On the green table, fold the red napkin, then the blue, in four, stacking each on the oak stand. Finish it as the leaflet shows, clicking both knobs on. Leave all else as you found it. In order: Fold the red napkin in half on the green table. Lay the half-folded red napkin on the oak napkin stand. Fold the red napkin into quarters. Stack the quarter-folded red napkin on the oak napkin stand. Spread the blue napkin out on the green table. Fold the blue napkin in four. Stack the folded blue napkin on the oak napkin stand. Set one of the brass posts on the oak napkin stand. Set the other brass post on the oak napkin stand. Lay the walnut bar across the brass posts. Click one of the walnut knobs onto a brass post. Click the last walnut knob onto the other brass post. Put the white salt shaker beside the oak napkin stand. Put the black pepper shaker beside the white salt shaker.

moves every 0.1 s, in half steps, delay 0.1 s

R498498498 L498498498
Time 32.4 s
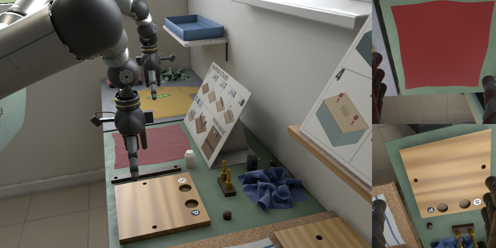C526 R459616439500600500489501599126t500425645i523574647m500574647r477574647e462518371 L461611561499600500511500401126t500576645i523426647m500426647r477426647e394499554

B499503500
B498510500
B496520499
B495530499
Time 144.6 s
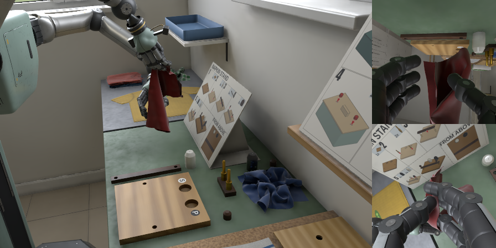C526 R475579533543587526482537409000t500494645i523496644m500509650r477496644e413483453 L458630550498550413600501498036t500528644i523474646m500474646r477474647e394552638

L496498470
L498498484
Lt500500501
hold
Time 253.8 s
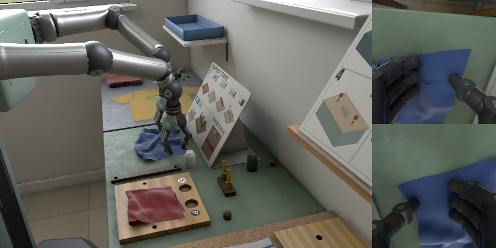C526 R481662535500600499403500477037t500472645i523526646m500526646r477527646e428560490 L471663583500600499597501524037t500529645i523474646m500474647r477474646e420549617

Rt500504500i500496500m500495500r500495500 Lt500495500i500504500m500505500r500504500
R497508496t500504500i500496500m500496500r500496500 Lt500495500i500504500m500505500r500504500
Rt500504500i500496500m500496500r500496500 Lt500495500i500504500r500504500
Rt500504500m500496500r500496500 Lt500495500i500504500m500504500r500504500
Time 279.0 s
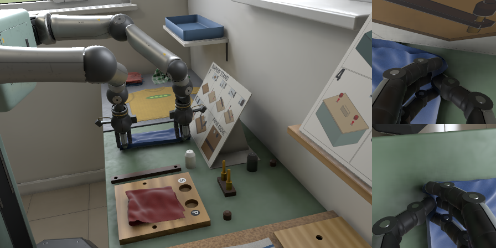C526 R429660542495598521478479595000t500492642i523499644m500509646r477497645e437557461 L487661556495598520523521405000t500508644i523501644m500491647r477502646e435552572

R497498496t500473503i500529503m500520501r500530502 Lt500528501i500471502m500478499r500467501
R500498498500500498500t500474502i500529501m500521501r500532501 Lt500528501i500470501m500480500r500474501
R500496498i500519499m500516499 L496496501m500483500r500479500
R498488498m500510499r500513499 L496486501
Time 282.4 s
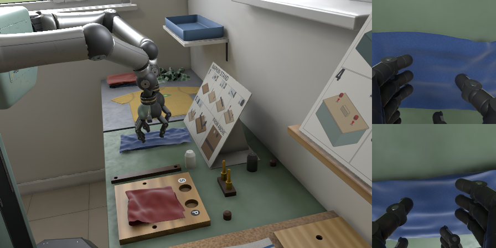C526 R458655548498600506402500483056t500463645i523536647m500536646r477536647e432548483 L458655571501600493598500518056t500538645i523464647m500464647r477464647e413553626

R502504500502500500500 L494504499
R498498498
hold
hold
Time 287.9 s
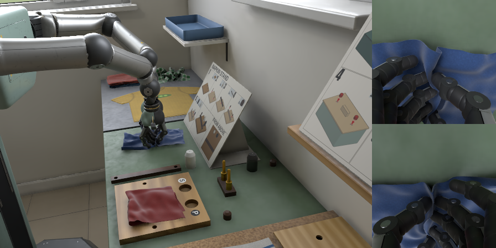C526 R459662549498600507402500481001t500489645i523528645m500508647r477500646e431554486 L456662571500600493598501518001t500506644i523471646m500487646r477499647e413557625

R497468496e507496489 L498468502
R499442496 L500444500
R499424494 L496424499
R497408494502500500500 L496406499m500507499
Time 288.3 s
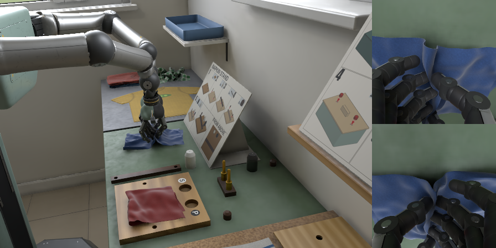C526 R459654549499600507402500481000t500490645i523528645m500508648r477499646e432551483 L456654571501600493598501518001t500505644i523473646m500487646r477500646e412554627

R497400494 L496398501500498500500e491442509
R499394494 L500394498m500507498e496418501
R501396490e496428486 L501396492498500500500t500490496i500501500e495404493
R508406469 L504406471498500500500e505418479
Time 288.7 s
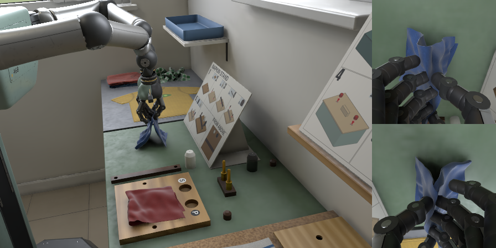C526 R459632549499600508402500481000t500490645i523528645m500508648r477499646e433538478 L456632571502600492598500518001t500505644i523474646m500487647r477500646e410541629

R515424442 L511422446498498500500e520446465
R522452418 L520450421498498500500t500490495m500508497e536470451
R529478401498498500500 L526476404496498499500
R531494395 L527492398494498499500
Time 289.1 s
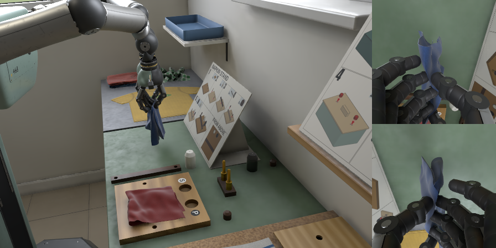C526 R463618536499600508402500481000t500490645i523528645m500508648r477499646e434526467 L459619558502599489598500519001t500505645i523474646m500486647r477500646e413528623

R529500395496498501500 L527498398
R527498396 L525498398496498499500
R529498395498498498500 L523500398494498499500
R529500395498498498500 L525498398494498499500e536504423
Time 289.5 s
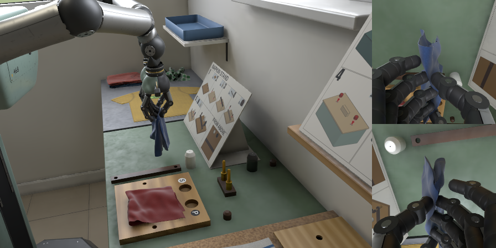C526 R470618514499600506402500480000t500490645i523528645m500508648r477499646e435524450 L466618536503599486598500520001t500505645i523474646m500486647r477500646e423529608

R529500397 L525500398494498499500i500501500e533502415
R529500395496500499500 L525500398496498499500
R529500397e487490449 L525500398496498499500
R529498397496498499500 L525498398494498497500
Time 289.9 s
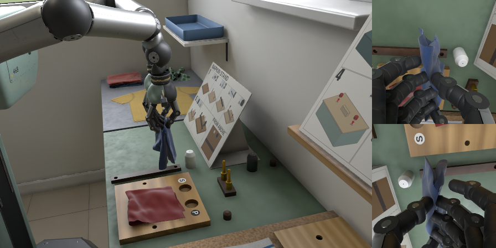C526 R476618491499600504402500479000t500490645i523528645m500508648r477499646e433523435 L472619514504598482598500521001t500505645i523475646m500486647r477500646e430529590

R529498399 L525498400494498497500
R529498397 L525498400494498499500
R529498397496500499500 L525498400494498499500
R529498397496498499500 L525500400494498497500
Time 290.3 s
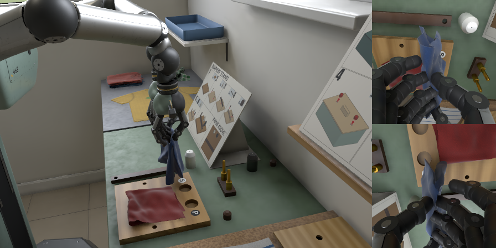C526 R482618469500600503403500478000t500490645i523528645m500508648r477499646e429521423 L478618492504597478598501522001t500505644i523475646m500486647r477500647e433532570

R527498402 L524500404496498497500
R523498414496500499500 L521498417496498499500
R521498427496500499500 L517498429496498499500
R517498445 L513498448
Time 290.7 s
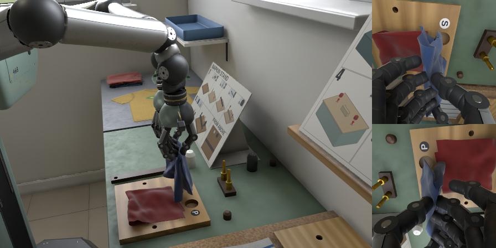C526 R488618449500600501403500476000t500490645i523528645m500508648r477499646e426522415 L483619471505597475597501523001t500505644i523475646m500486647r477500647e431535548

R511498460 L509498462498498498500
R505498479 L504496481
L497496496498500498500
R498498502
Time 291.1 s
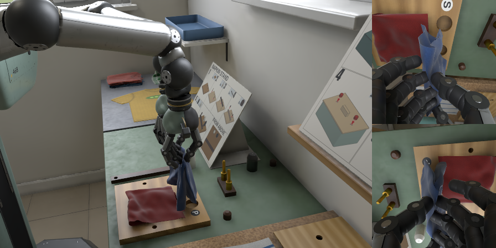C526 R490618442500600501403500476000t500490645i523528645m500508648r477499646e425522412 L485618463506596474597500524001t500505644i523475646m500486647r477499647e427537535

L497498506
hold
hold
hold
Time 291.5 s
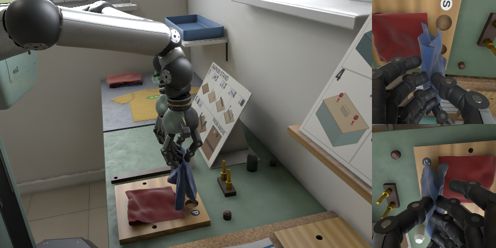C526 R490618442500600500403500476000t500490645i523528645m500508648r477499646e425522412 L486618464506596473597500524001t500505644i523475646m500486647r477499647e428537536

hold
hold
hold
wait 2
R484512498500500498500 L482512502502498498500
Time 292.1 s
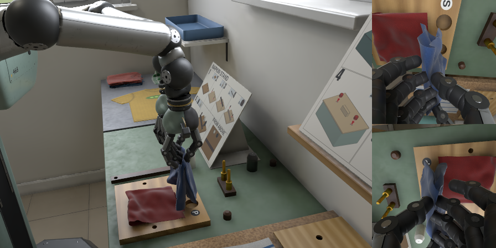C526 R490618442500600500403500476000t500490645i523528645m500508648r477499646e425522412 L486618464507596473597500524001t500505644i523475646m500486647r477499647e428537536

R469526494499500494500 L466528498501498496500
R459534491499500492500 L457536494501498494500
R457536492501500492500 L455536494503498494500
R455538492501500494500 L451538494503500494500
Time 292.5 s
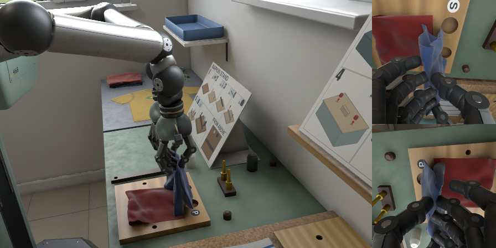C526 R485623440503600500403503476000t500490645i523528645m500508648r477499646e422524406 L480623462509596474597497524001t500505644i523475646m500486647r477499647e429539540

R454540490501502494500 L453538494501500492500
R456540490501502492500 L455538494501498492500
R457540492501500492500 L453540494503498494500e499518496
R454540490501500492500e475538461 L453540494503498494500e499514492
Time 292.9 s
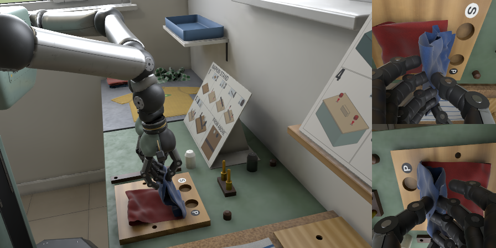C526 R475632438508600501403508476000t500490645i523528645m500508648r477499646e416528396 L471632460515596476596491525001t500505644i523475646m500486647r477499647e431543543

R454540488501502492500e472542459 L451538494501498494500
R454540488501502492500e473536465 L451540492503498494500
R456538490501500492500e474538469 L453540494503500494500
R454540490501500494500e467544464 L453540494503500494500
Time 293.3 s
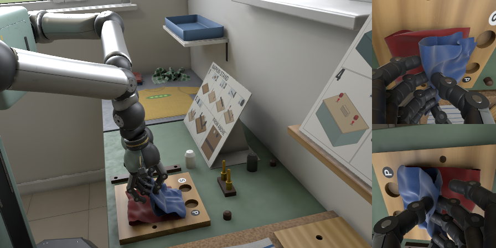C526 R466641436514599502404514476000t500490645i523528645m500508648r477499646e410535388 L462641458520595478596486526001t500505644i523475646m500487647r477499647e430546541

R456540490501500492500 L453540494501498494500
R461536491501502492500 L457534496501498494500
R467528494501502494500 L464530499503498494500
R481516496 L478516501
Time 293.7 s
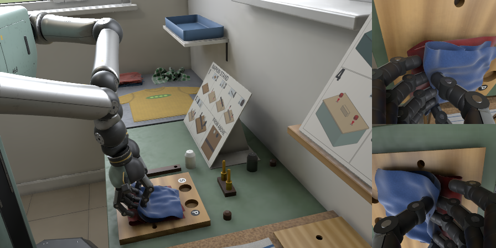C526 R457649434519598503405519476000t500490645i523528645m500508648r477499646e403543381 L452649455524595479595481526001t500505644i523475646m500487647r477499647e429551538

hold
L497500506500500500500
R500498502
Rm500491496
